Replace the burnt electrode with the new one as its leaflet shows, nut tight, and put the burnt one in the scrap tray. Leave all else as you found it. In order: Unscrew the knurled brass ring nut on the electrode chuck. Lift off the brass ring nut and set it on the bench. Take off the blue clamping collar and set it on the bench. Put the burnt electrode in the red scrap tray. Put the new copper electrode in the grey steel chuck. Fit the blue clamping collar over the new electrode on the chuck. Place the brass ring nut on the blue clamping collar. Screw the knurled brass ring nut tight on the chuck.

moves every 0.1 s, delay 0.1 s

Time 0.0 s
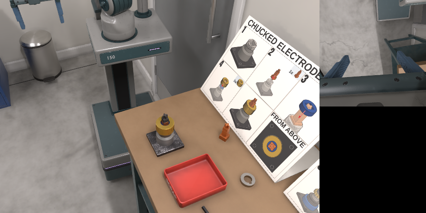C545 R405616462500600500595500531110e444537538

hold
B505500500
B518500500
B535500500
B546500501
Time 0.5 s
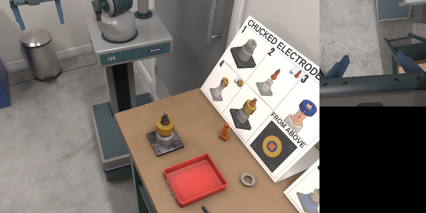C545 R406616458500600500595500531110e445537535

B548500501
B542500501
B528500500
hold
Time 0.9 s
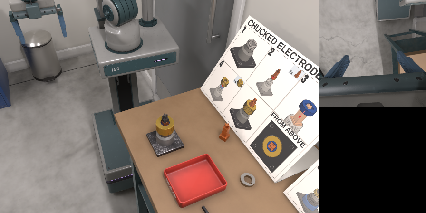C545 R413616438500600501595500531110e452537515

hold
hold
hold
hold
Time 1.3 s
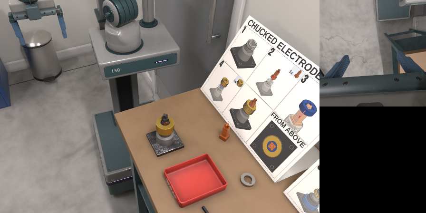C545 R413616438500600500595500531110e451537515

hold
R507501497500506500472
R515503491500514500500
R528506485500524500500
